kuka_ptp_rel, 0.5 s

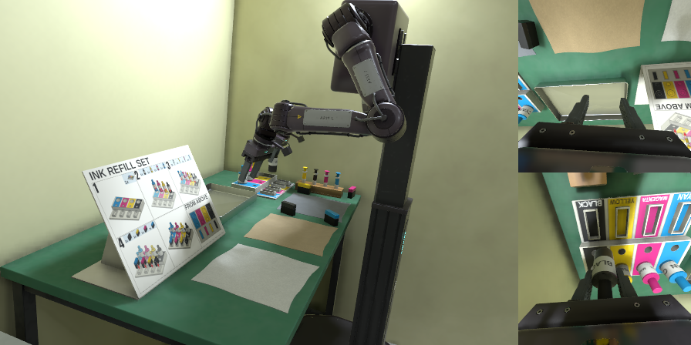R joints -8 -2 11 98 -16 -72 -2, 466 -263 122, 31 3 -95, -10 99 0, 39. L joints -38 14 10 126 -40 -62 39, 320 252 170, 34 -3 -94, 8 100 0, 55. Torso joints 944. Base. Camera -248 1350 499, 42 -87 -25, -89 -45 9

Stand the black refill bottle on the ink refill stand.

R: PTP_REL {A1 10.82, A2 2.40, A3 0.30, A4 -13.27, A5 0.93, A6 2.08, A7 -0.66}
R: GRIP(33.4)
L: PTP_REL {A1 -0.19, A2 0.06, A3 0.00, A4 0.13, A5 0.14, A6 0.09, A7 -0.04}
